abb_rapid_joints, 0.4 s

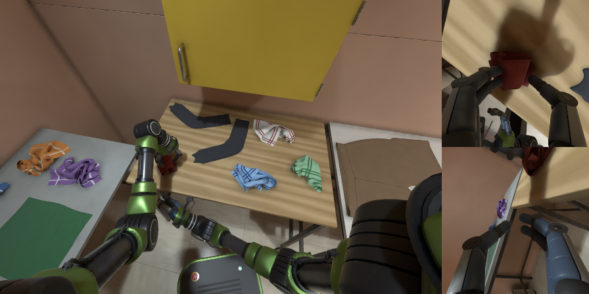R joints -49 -3 66 163 -56 -15, 423 194 806, 71 69 -14, 24 -43 -87, 14, tips 0 -16 146, 12 15 147, -12 16 146. L joints -4 21 84 27 -95 113, 599 163 828, -5 19 -98, 24 -95 -20, 42, tips 0 30 146, 12 -29 146, -12 -29 147. Torso joints 600. Base. Head -9 54. Camera 105 -10 1595, 57 -9 -82, -15 -99 0
T_ROB_R: MoveAbsJ [-49.0,-3.1,66.1,163.4,-55.9,-15.2], vmax, fine, tool0;
T_ROB_R: g_MoveTo 14.2;
T_ROB_R: Set_thumb [0.0,-16.1,145.5];
T_ROB_R: Set_index [11.5,15.0,146.6];
T_ROB_R: Set_middle [-11.5,15.5,146.5];
T_ROB_L: MoveAbsJ [-3.9,21.5,84.1,27.0,-95.3,113.0], vmax, fine, tool0;
T_ROB_L: g_MoveTo 41.6;
T_ROB_L: Set_thumb [0.0,30.0,145.8];
T_ROB_L: Set_index [11.5,-28.6,146.4];
T_ROB_L: Set_middle [-11.5,-28.7,146.6];
Set_torso [599.7];
Set_base [0.0,0.0,0.0];
Set_head [-8.7,54.5];

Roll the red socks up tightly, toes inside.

T_ROB_R: g_MoveTo 14.4;
T_ROB_R: Set_thumb [0.0,-16.0,146.0];
T_ROB_R: Set_index [11.5,15.0,146.8];
T_ROB_R: Set_middle [-11.5,15.2,146.4];
T_ROB_L: MoveAbsJ [-1.8,20.7,84.9,33.3,-94.0,111.8], vmax, fine, tool0;
T_ROB_L: g_MoveTo 45.8;
T_ROB_L: Set_thumb [0.0,32.0,145.8];
T_ROB_L: Set_index [11.5,-30.7,146.4];
T_ROB_L: Set_middle [-11.5,-30.7,146.6];
Set_base [0.0,0.1,0.0];
Set_head [-8.7,54.4];
